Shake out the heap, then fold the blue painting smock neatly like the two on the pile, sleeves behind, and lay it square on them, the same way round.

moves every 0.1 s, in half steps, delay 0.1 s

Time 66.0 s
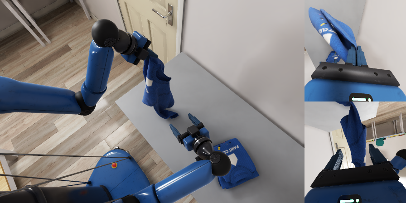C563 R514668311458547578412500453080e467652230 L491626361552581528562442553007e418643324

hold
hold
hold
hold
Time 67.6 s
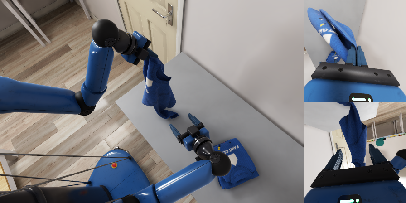C563 R514668311458547578412500453080e467652230 L491626361552581528562442553007e418643324

hold
hold
hold
hold
R495500507504498501500 L502498500504510501500
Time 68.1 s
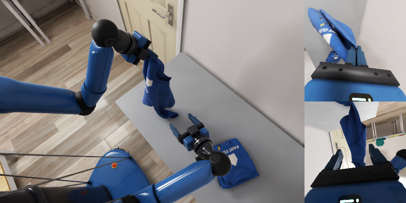C563 R514668311458547578412500453080e467652230 L491626361552581528562442553007e418643324

R492502514507494505497 L502496500509522502500
R491504516509492506500 L502496500511524502500
R491504516509494506500 L504496501511524502500
R491504516509494504500 L504496501511526502500
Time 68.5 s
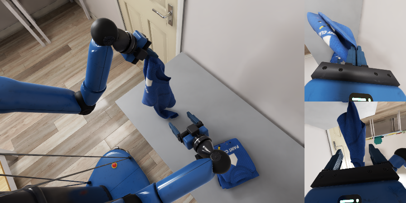C563 R513669313454542578414499449077e468652231 L491626361554580525569440542007e417643325

R491504516509494504500 L502494500511526502500
R491504516507494505500 L502496498511524502500
R491504516507494505497 L502496500509524502500
R493502516509494506500 L502496500509526502500
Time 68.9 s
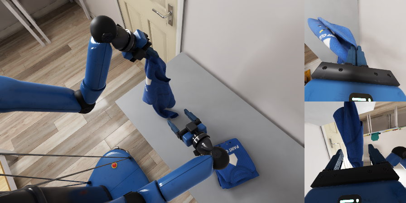C563 R511670316449536578416499446077e470651233 L492625362557579522575439525007e417643326

R493504516509494506500 L502496500511526502500
R491504516509492504500 L502496500511524502500
R490504514509492504500 L502496500510524500500
R490504514507494507500 L502496500511524502500
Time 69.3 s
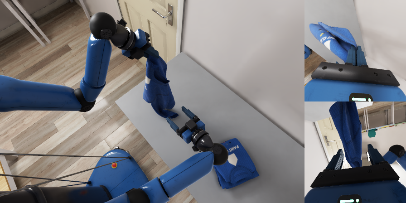C563 R509671320443527578419500441074e473649236 L493624361559579516580440503007e417642328

R490504514507494507496 L502496498509524502500
R493504516509494504500 L502494498509524502500
R493502516509494504500 L502496500511524502500
L502498500506516501500
